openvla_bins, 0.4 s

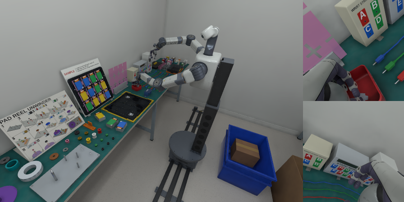R 20 -519 1732, -6 83 56, -71 -43 56, 32, tips 15 24 124, 23 70 125, 6 70 126, -10 40 66, -21 39 60. L -172 -176 1704, 3 76 64, 75 41 -52, 0, tips 15 -29 125, 20 -38 114, 6 -43 74, -10 -41 66, -21 -39 59. Base. Camera 854, 6 -83 -55

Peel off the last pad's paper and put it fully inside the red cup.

128 128 128 128 128 128 84 128 128 128 128 128 128 128 128 128 128 128 128 128 128 128 122 124 131 128 128 128 1 129 128 128 128 128 128 128 128 128 128 128 128 128 128 128 128 128 128
